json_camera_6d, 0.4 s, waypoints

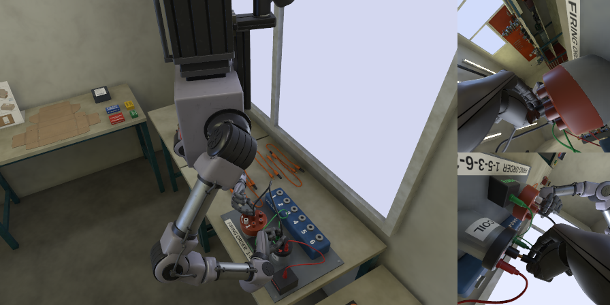R 197 314 1171, 87 -25 42, -48 -56 67, 7, tips 15 37 124, 22 60 125, 5 58 125, -12 41 58, -27 38 53. L 95 242 1297, 68 43 -59, 73 -37 58, 5, tips 11 -37 124, 21 -58 127, 5 -58 125, -12 -43 56, -28 -41 51. Base. Camera 1983, -6 -77 -64
{"right": {"position": [0.197, 0.314, 1.171], "rotation": [-0.070, 0.789, 0.610, -0.480, -0.563, 0.673], "gripper": 0.007, "thumb": [0.015, 0.037, 0.124], "index": [0.022, 0.060, 0.125], "middle": [0.005, 0.058, 0.125], "ring": [-0.012, 0.041, 0.058], "little": [-0.027, 0.038, 0.053]}, "left": {"position": [0.095, 0.242, 1.297], "rotation": [-0.028, 0.826, 0.563, 0.729, -0.369, 0.577], "gripper": 0.005, "thumb": [0.011, -0.037, 0.124], "index": [0.021, -0.058, 0.127], "middle": [0.005, -0.058, 0.125], "ring": [-0.012, -0.043, 0.056], "little": [-0.028, -0.041, 0.051]}, "base": [0.000, 0.000, 0.000]}

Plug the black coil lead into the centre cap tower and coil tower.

{"right": {"position": [0.197, 0.322, 1.176], "rotation": [-0.075, 0.790, 0.608, -0.479, -0.563, 0.673], "gripper": 0.000, "thumb": [0.021, 0.076, 0.102], "index": [0.020, 0.038, 0.116], "middle": [0.005, 0.037, 0.114], "ring": [-0.012, 0.042, 0.056], "little": [-0.027, 0.038, 0.053]}, "left": {"position": [0.095, 0.243, 1.298], "rotation": [-0.028, 0.823, 0.567, 0.729, -0.371, 0.576], "gripper": 0.000, "thumb": [0.020, -0.075, 0.104], "index": [0.019, -0.033, 0.116], "middle": [0.005, -0.040, 0.116], "ring": [-0.012, -0.043, 0.055], "little": [-0.028, -0.041, 0.051]}, "base": [0.000, 0.000, 0.001]}
